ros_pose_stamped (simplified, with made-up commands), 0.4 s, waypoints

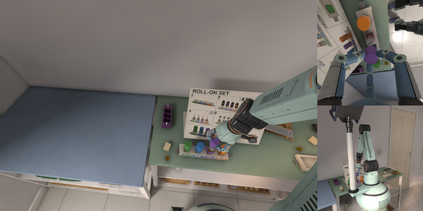R 337 -13 965, 8 12 -99, -70 71 2, 30, tips 0 -21 146, 21 13 146, -20 11 146. Base. Camera 43 218 1562, 62 7 -78, 11 -99 0
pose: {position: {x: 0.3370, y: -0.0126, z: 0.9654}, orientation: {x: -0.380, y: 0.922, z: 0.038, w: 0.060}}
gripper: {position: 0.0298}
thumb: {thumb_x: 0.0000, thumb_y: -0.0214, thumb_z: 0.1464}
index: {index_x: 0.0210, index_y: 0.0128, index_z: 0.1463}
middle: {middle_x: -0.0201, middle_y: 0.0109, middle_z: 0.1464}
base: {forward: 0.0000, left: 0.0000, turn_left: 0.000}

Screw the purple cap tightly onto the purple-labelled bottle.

pose: {position: {x: 0.3370, y: -0.0171, z: 0.9588}, orientation: {x: -0.379, y: 0.923, z: 0.035, w: 0.058}}
gripper: {position: 0.0151}
thumb: {thumb_x: 0.0000, thumb_y: -0.0149, thumb_z: 0.1435}
index: {index_x: 0.0116, index_y: 0.0076, index_z: 0.1424}
middle: {middle_x: -0.0121, middle_y: 0.0079, middle_z: 0.1434}
base: {forward: 0.0001, left: -0.0001, turn_left: 0.000}
